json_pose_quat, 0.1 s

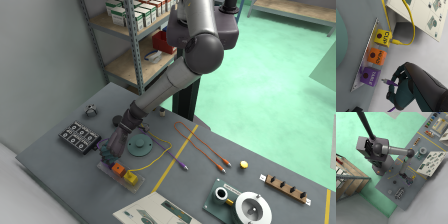R 535 -322 93, 27 -84 -47, 95 30 0, 1, tips 18 35 106, 18 57 108, 7 45 62, -10 43 56, -22 42 51. Base. Camera 834 -36 752, -64 -6 -77, -9 100 0
{"arm": {"position": [0.535, -0.322, 0.093], "rotation": [0.417, 0.506, 0.691, -0.305], "gripper": 0.001, "thumb": [0.018, 0.035, 0.106], "index": [0.018, 0.057, 0.108], "middle": [0.007, 0.045, 0.062], "ring": [-0.010, 0.043, 0.056], "little": [-0.022, 0.042, 0.051]}, "base": [0.000, 0.000, 0.000]}

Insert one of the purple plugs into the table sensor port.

{"arm": {"position": [0.535, -0.322, 0.085], "rotation": [0.418, 0.507, 0.690, -0.304], "gripper": 0.000, "thumb": [0.019, 0.044, 0.101], "index": [0.020, 0.046, 0.102]}}
